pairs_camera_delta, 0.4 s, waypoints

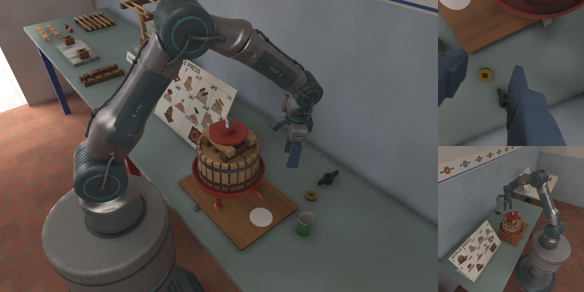R 229 15 1047, 0 67 74, 5 -74 67, 51. Base. Camera 904, -2 -75 -66

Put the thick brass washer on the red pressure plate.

position x=+91 y=+115 z=+87 rotation rx=+2.8 ry=-4.8 rz=-6.3 | base forward=+0 left=+0 turn_left=+0.0
